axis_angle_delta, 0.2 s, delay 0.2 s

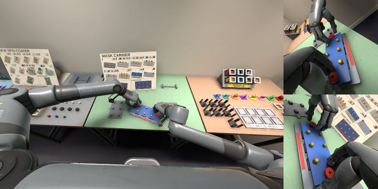R 417 -98 46, 3 1 -100, 91 42 3, 33, tips 16 22 124, 26 72 125, 6 72 124, -13 40 66. L 482 70 45, -1 -2 -100, 2 100 -2, 33, tips 17 -22 123, 26 -71 124, 6 -72 124, -13 -40 66. Base. Camera 125 2 619, 62 2 -78, 3 -100 0

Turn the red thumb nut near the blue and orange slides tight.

right position: 0.1 -0.2 0.0; rotation: 0.01 0.02 1.00 33.4; gripper: 3.3; thumb: 0.0 0.1 0.0; index: 0.0 0.0 0.0; middle: 0.0 0.0 0.0; ring: 0.0 0.0 0.0
left position: -0.4 -0.2 0.0; rotation: 0.01 0.01 1.00 32.9; gripper: 3.3; thumb: 0.0 0.0 0.0; index: 0.0 0.0 0.0; middle: 0.0 0.0 0.0; ring: 0.0 0.0 -0.1
base: 0.0 0.0 0.0
